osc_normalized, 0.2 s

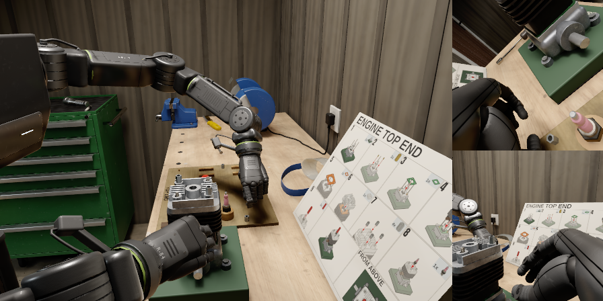R 482 -98 175, -18 76 -63, 79 49 36, 11, tips 13 27 105, 18 51 105, 3 51 105, -10 52 102, -23 53 92. L 539 213 60, 0 0 -100, -28 96 0, 12, tips 15 -22 91, 14 -57 91, 5 -37 62, -9 -34 55, -18 -33 49. Base. Camera 625 -479 462, -18 92 -35, 98 18 -4

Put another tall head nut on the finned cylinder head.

[0.000, 0.000, 0.000, 0.000, 0.000, 0.000, 0.73, 0.000, 0.000, 0.000, 0.000, 0.000, 0.000, 0.000, 0.000, 0.000, 0.000, 0.000, 0.000, 0.000, 0.000, 0.000, -0.005, -0.004, -0.136, 0.000, 0.000, 0.000, 0.71, 0.000, 0.000, 0.000, 0.000, 0.000, 0.000, 0.000, 0.000, 0.000, 0.000, 0.000, 0.000, 0.000, 0.000, 0.000, 0.000, 0.000, 0.000]
